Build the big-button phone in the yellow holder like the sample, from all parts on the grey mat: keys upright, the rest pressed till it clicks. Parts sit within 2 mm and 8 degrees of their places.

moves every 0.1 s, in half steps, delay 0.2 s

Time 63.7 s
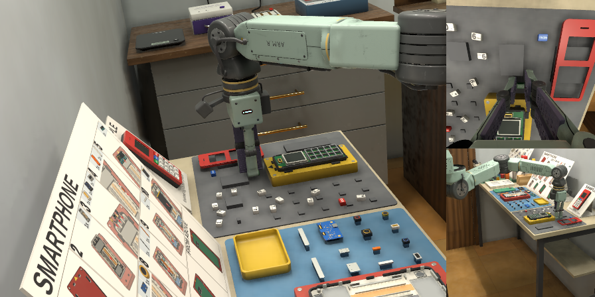C523 R497615504500600500486500599013e561553440

R517464498500552500500e508496491
R527484496501580498500
R533494494500602500500
R535500495500610500500
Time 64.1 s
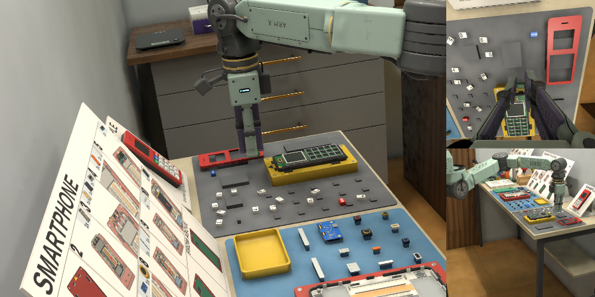C523 R500607503500600500521500598013e563551438

R536502493498612499500
R536500493498612499500
R538500495500614500500
R538500495500612500500
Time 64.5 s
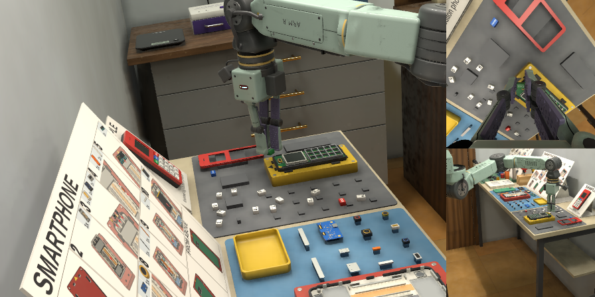C523 R508607502500600500585500552013e567554433

R538502495498614499500
R536500493498614499500e512524482
R536500493498614499500
R536500493500612497500
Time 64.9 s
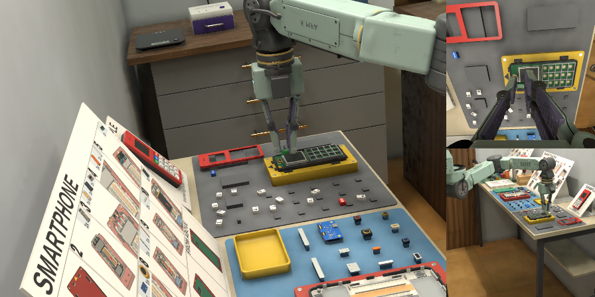C523 R515607501499600500599501483013e570558428

R536500493500612497500
R536500493500612500500e519498482
R531504494500596500500e521482484
R525506497500576500500
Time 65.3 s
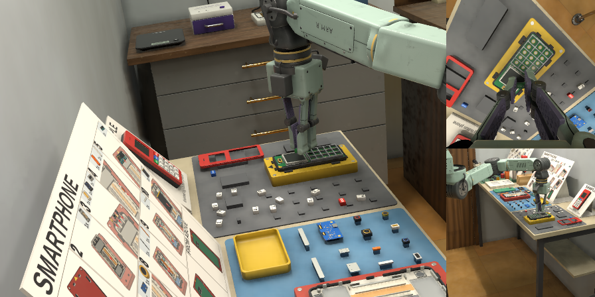C523 R524607499500600500547500412013e573560424

R514510499498544499500
R506514499500520497500
hold
R500504500
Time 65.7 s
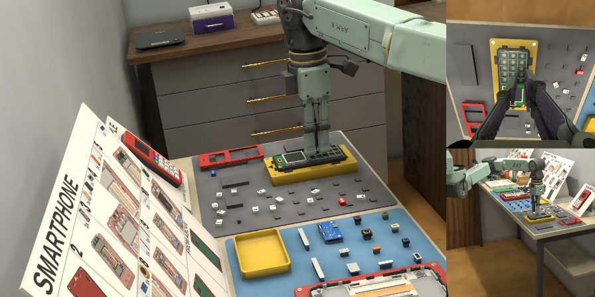C523 R527609498500600500511500401013e575560423

hold
hold
R503504500500496500500
R503508500
R503508500500496503500
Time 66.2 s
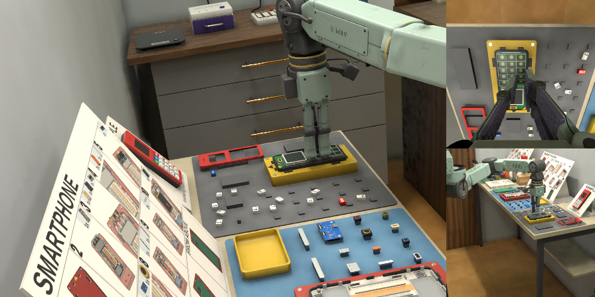C523 R527610498501600500512500401013e575560423

R500508500
R500504500500500500500
hold
hold
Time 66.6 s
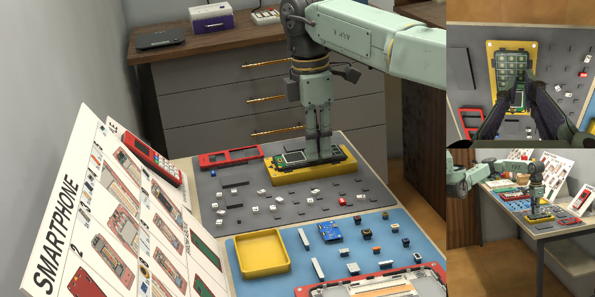C523 R527611498500600500513500401013e576561422

R500502500500500500506
hold
hold
hold
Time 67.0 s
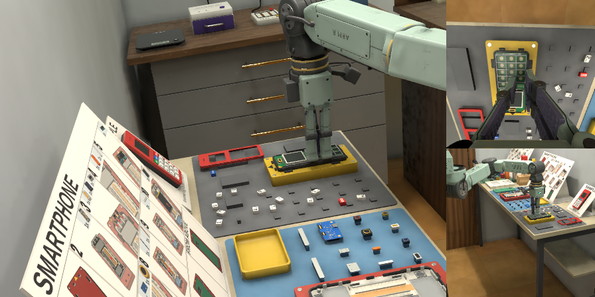C523 R527611498500600500513500401018e576561422

hold
hold
R500494500
R500488500
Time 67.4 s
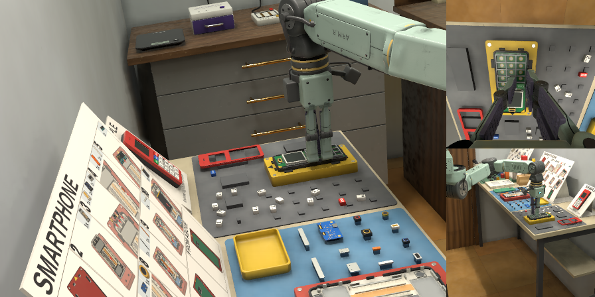C523 R527611498500600500513500401019e575561422

hold
R500496500
hold
hold
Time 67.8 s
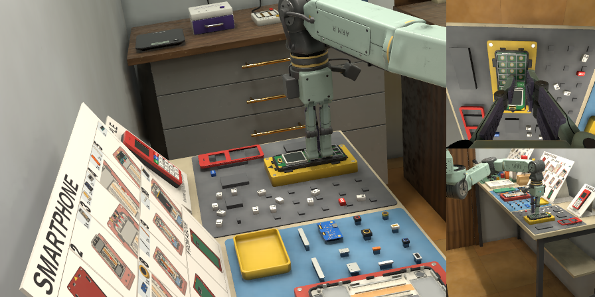C523 R528610498500600500513500401019e576560422

R500496500500498500496
R497492500500494500500
R490492502500476500500
R483494505500452500500
R472498506500424500500
R465498508500404500500
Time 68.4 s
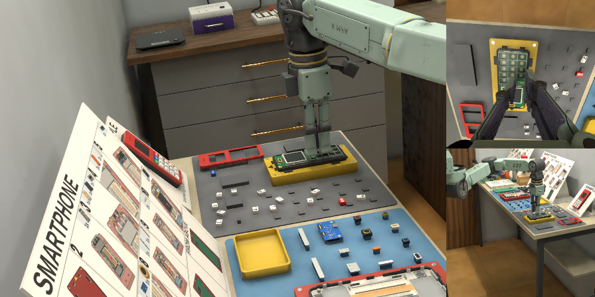C523 R526608499500600500531500405015e575558423

R461500507500394500500
R461500507500392500500
R462500508502392501500
R462500508500392503500
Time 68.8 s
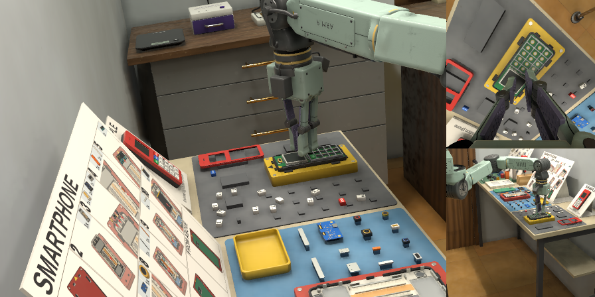C523 R519608500501600500581499442015e571554428

R461500507499392502500
R460500508500392500500
R462500508502392501500
R462500508502390501500
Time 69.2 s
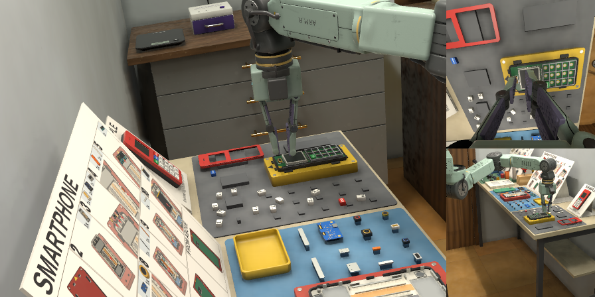C523 R510608502501600500597500526015e568550433

R462498508500392500500
R461498507500392500500
R460500508499392502500
R461500507499392502500
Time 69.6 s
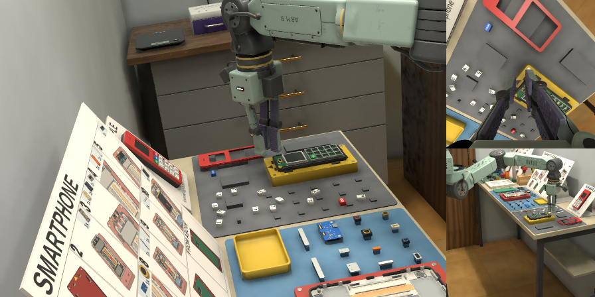C523 R501608504501600500549499587015e564547439

R461500510499392502500
R462500508502390501500
R462500508502390501500
R461500507500390500500
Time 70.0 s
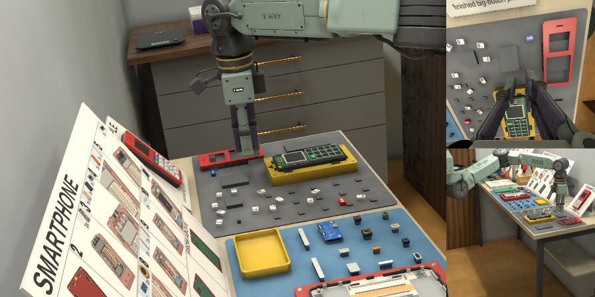C523 R494608506501600500482500598015e561544445

R461500507500392500500e482496535
R461500507499392502500e484500533
R462500508499394502500
R462502508500396500500
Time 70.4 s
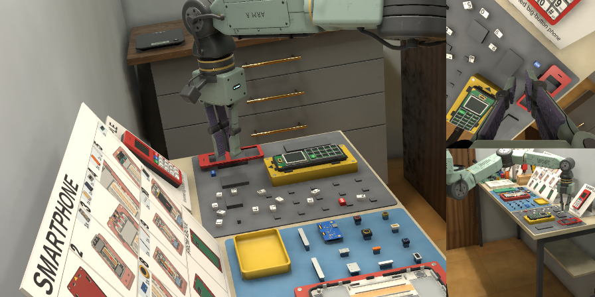C523 R486608507501600500417500556015e557543453

R471514507502420501500
R481526505499446502500
R490534502499472502500
R497530500
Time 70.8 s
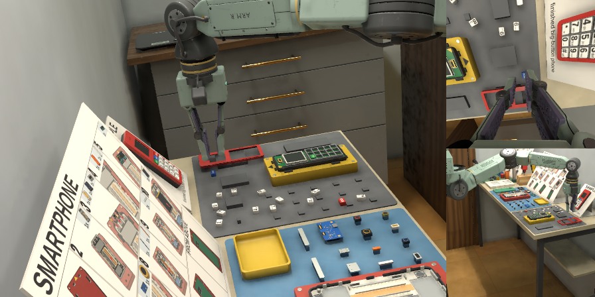C523 R479610509500600501400500494015e554544459

R501520498500498500500
hold
hold
hold
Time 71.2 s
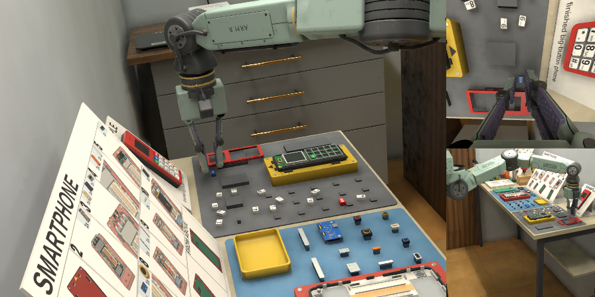C523 R479615509500600500401500485015e554546459

R498506499502504501500
R498512499
R500516500500504500500
R502514501
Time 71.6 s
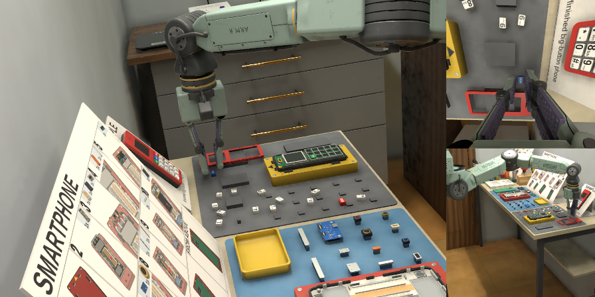C523 R478616509500600501401500487015e554547458

hold
R500502500
hold
hold
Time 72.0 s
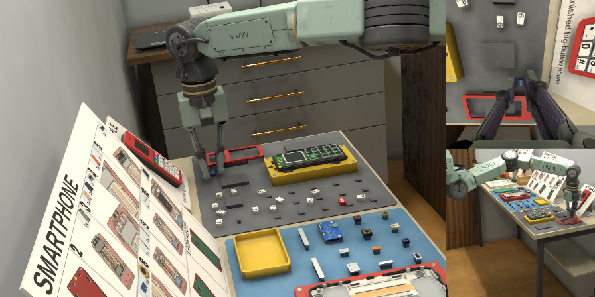C523 R478618509500600500401500488015e553547458

R500500500500500500493
hold
hold
hold
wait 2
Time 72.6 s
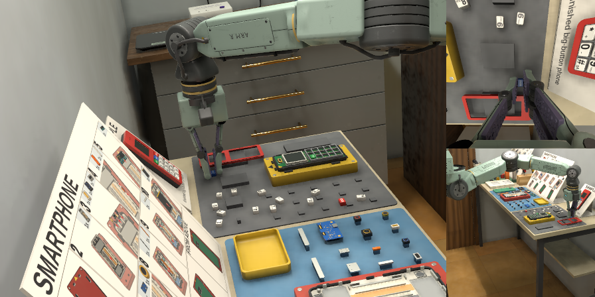C523 R478618509500600500401500488009e553547458

R500486500
R500468500
R504452501500508500500
R511448499500520500500
R525460497500550500500
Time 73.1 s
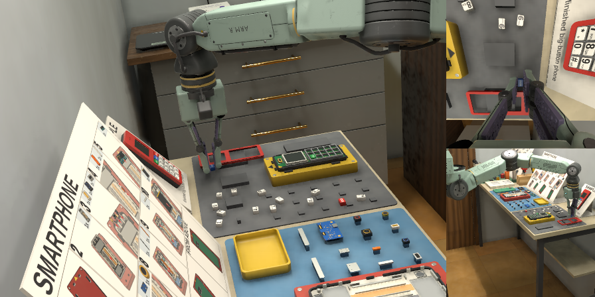C523 R479613509500600500401500490009e554545459

R541480494500580500500
R552496493498602499500
R556500491498608499500
R558500493500612500500
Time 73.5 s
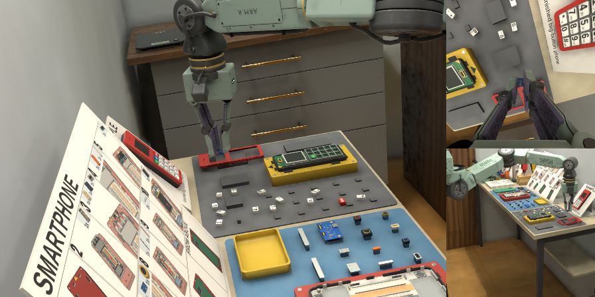C523 R486607508500600500409500540009e558542452

R555500493500610500500
R555502493498610499500
R558502493500614497500
R558500493500612497500
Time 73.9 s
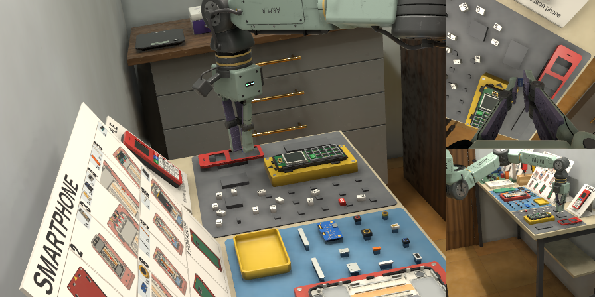C523 R500607506499600500477500597009e563542442

R558500493500612497500
R556500494500612500500
R556500491500612500500
R558500493498614499500
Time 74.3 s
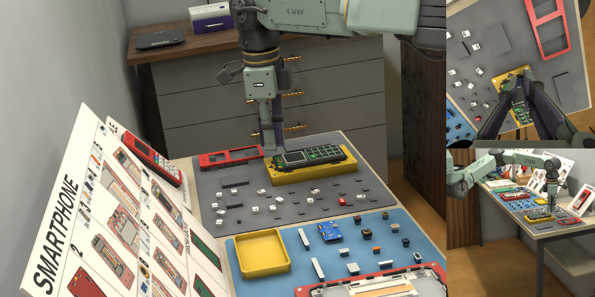C523 R510607505499600500546500589009e568545434

R555500493498608499500
R548504495500596497500
R538508495500576497500
R523512498500546497500
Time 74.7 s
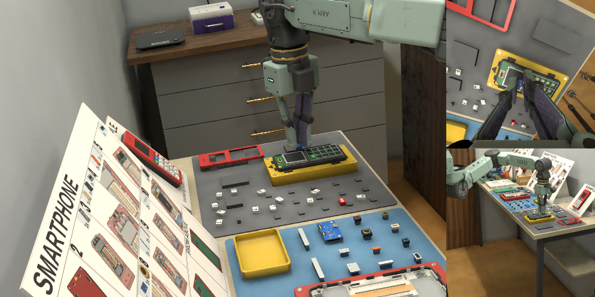C523 R522607503499600500595501532009e573549428

R508514499500518500500e501520493
R503510500500504500500e497510500
Re499502502
hold
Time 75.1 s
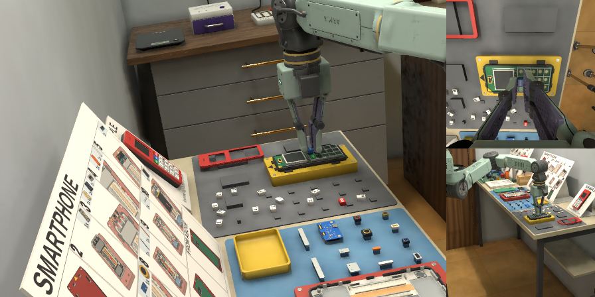C523 R525610503499600500599501511009e573552426

hold
R500504500
R500508500
R500508500
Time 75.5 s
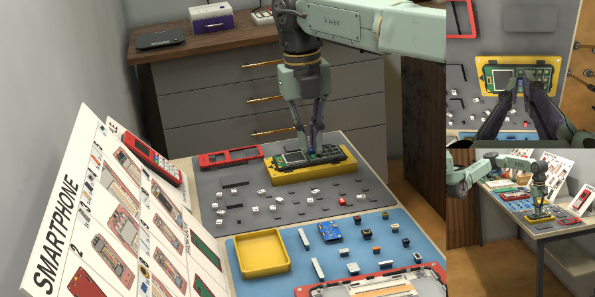C523 R525610503500600500599500511009e573552426

R500506500
R500504500
hold
hold
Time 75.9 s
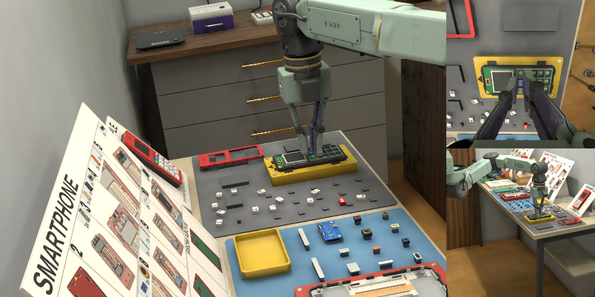C523 R525611503500600500599500511009e573553426

R500500500500500500506
hold
hold
hold
hold
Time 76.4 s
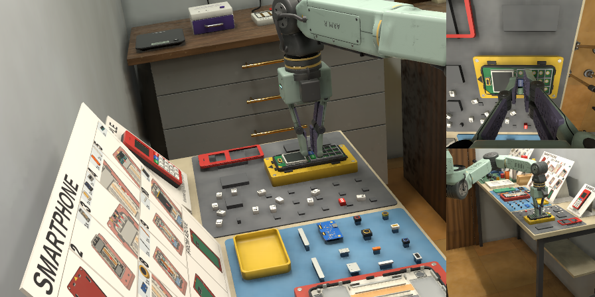C523 R525611502500600500599500511015e573553426

hold
R500494500
R501486496
R506482474
R513486446
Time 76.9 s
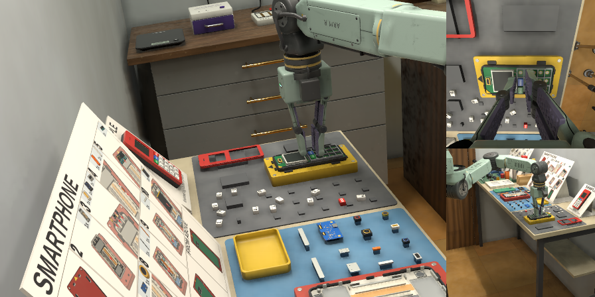C523 R525609502500600500599500511015e574552426

R518494417500502500500
R523498402
R524500398
R522502400
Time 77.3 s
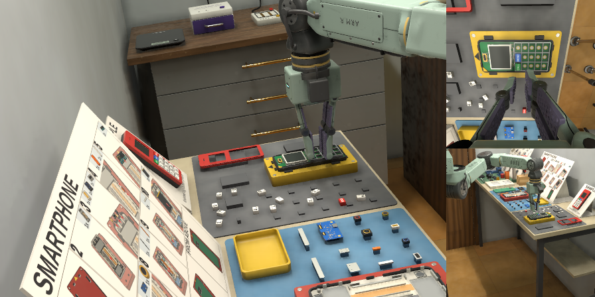C523 R528608487499600500599501510015e585552416

R519516413
R516528430498502499500
R509534461
R502530488
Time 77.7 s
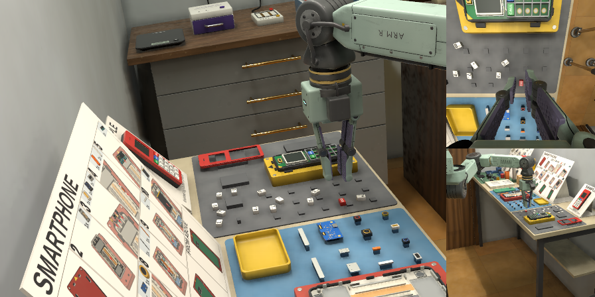C523 R533612467500600500600500509015e600556408

R500518500
hold
hold
hold
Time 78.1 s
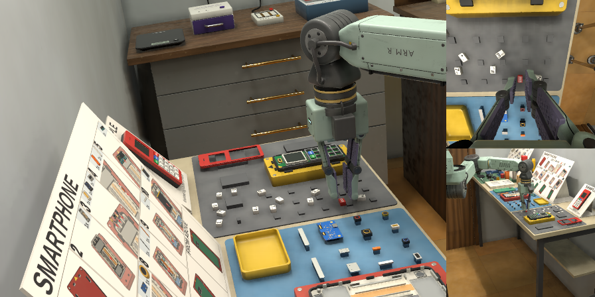C523 R533615467500600500600500509015e601558407

R500508500
R500514500500502500500
R500516500
R500512500
R500508500
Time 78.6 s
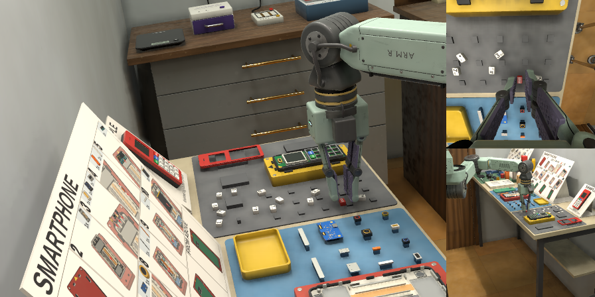C523 R533617467500600500600500508015e600559407

hold
hold
hold
R500500500500500500493
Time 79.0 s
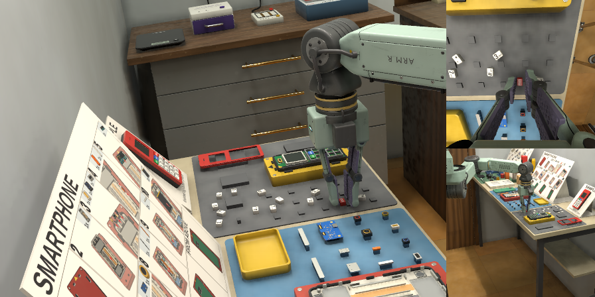C523 R533618467500600500600500508015e600559407

hold
hold
R500500500
hold
hold
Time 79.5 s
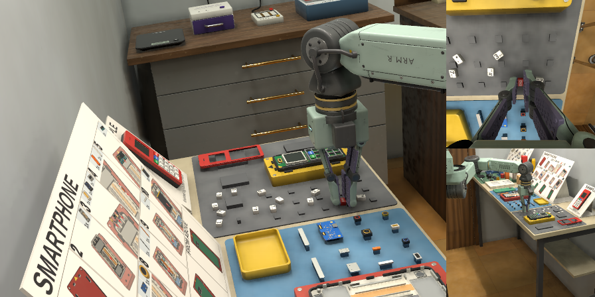C523 R533618467500600500600500508009e600559407

R500484500
R500464503
R497450516
R492450535
R484466567500498500500
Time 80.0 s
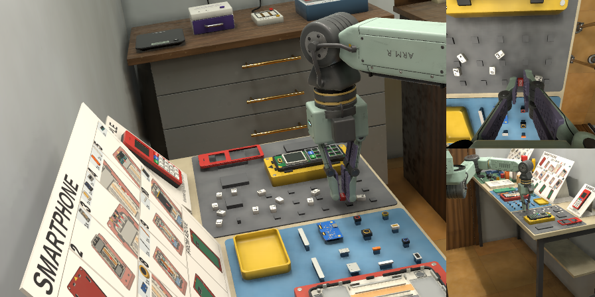C523 R532612468500600500600500508009e600556408

R477484598
R475496614500498500500
R475500616501498498500e411494562
R477502608e420502561
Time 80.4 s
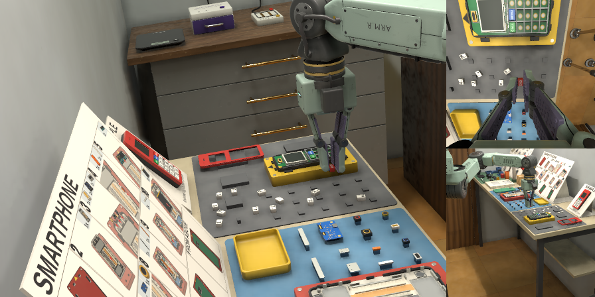C523 R528607486500600500600500509009e585551416

R480504594502498501500
R486510561
R493514528
R498510506
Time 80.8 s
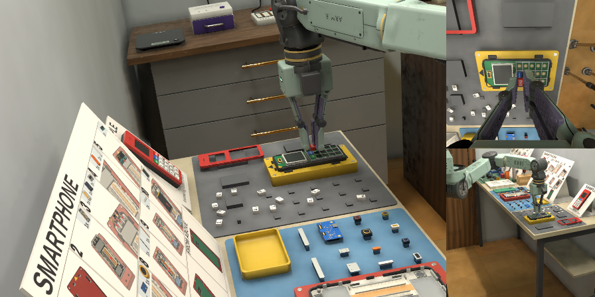C523 R525608506500600500599500511009e571551428

hold
hold
hold
R500504500500498500500
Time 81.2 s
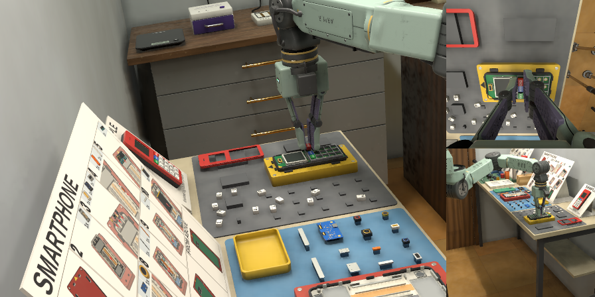C523 R524610506500600500599500511009e571552429

R500508500
R500510500500498500500
R500508500
hold
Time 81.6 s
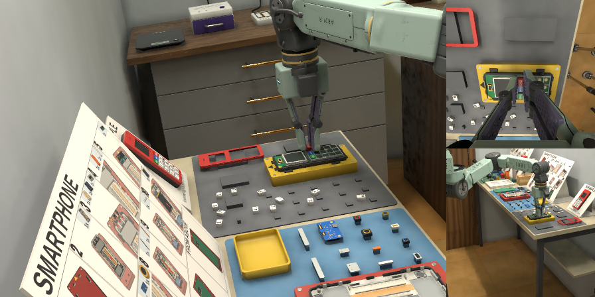C523 R524611506500600500599500512009e571552428

R500504500
hold
hold
R500504500500500500506
hold
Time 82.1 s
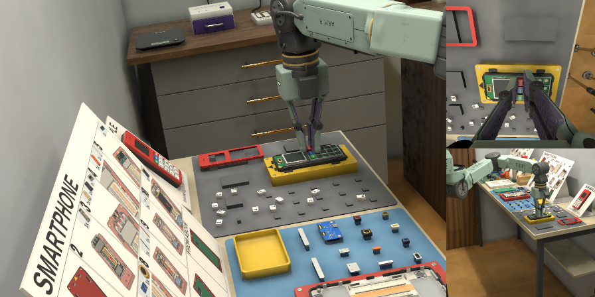C523 R524611506500600500599500512009e571552428

hold
hold
hold
hold
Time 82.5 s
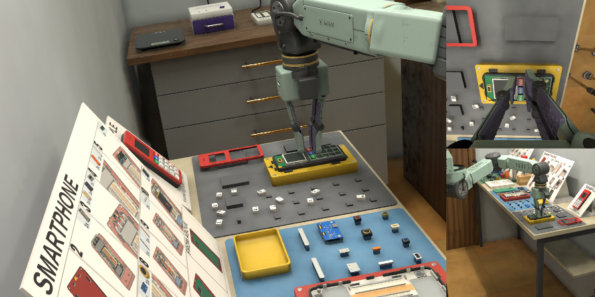C523 R524611506500600500599500512015e571552428

R500492500
R497484497
R482482481500504500500
R465488461500506500500
R444494439500510500500
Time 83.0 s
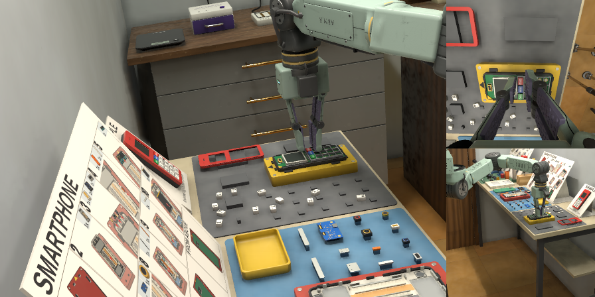C523 R524609506500600500599500512015e571552428

R428498424500512500500
R420500414500514500500
R420500414500514500500
R422500416499514502500
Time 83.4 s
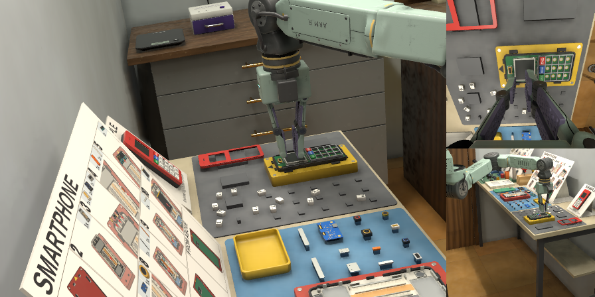C523 R509608490501600501600499503015e573554426

R420500417499516502500
R420500417499516502500
R423502420499514502500
R435514431499510502500
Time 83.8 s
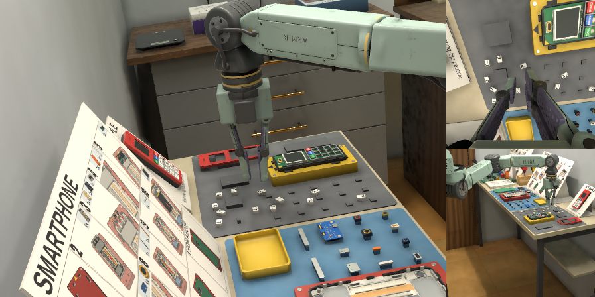C523 R492608473501600501600499492015e570555428

R452526451497508503500
R475532474
R489532491
R499520502
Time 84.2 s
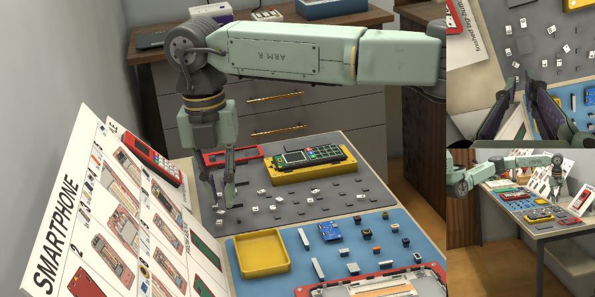C523 R482612462501600500599500486015e567558432

R502508501
R500500500500500500500
hold
hold
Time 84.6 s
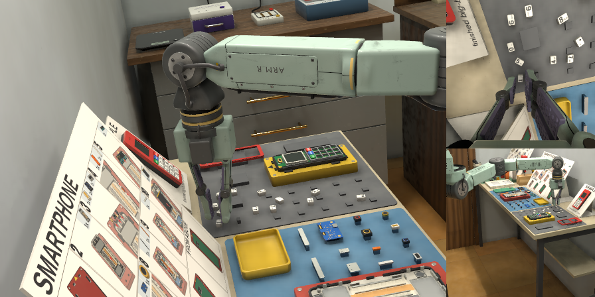C523 R482615462500600500599500486015e567560431

R500508503
R500514503
R500516500
R498514499
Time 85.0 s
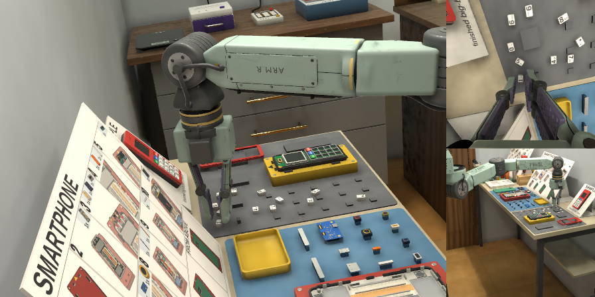C523 R482616462500600500599500486015e567560431

hold
hold
hold
R500500500500500500493
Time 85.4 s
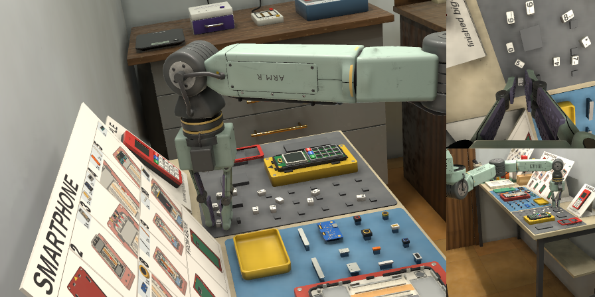C523 R481618462500600500599500486015e567561431

hold
hold
hold
hold
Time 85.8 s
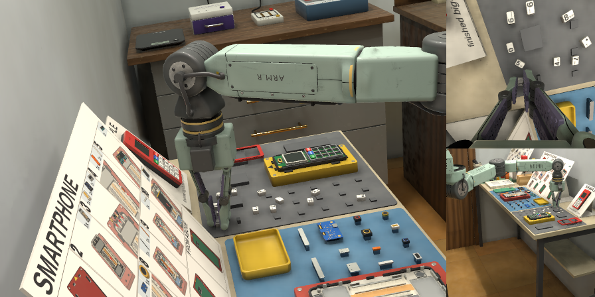C523 R481618462500600500599500486009e567561431

hold
R500484500
R502466501
R509450508
R520448516500498500500
R543464535500492500500
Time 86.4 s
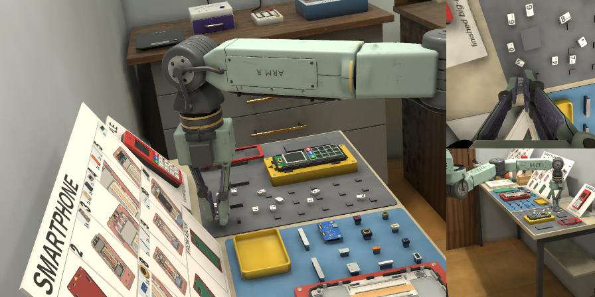C523 R482614462500600500599500486009e567558431

R567484554500488500500
R585498567500486500500
R588500569501486498500
R592500574501486498500
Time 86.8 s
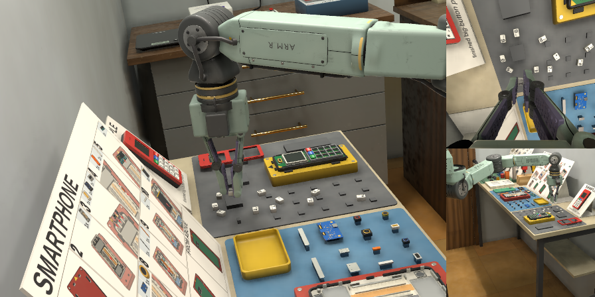C523 R495607472499600500600501493009e573554426

R590500573501486498500
R590500573500486497500
R588500572503486497500
R581502566503488497500
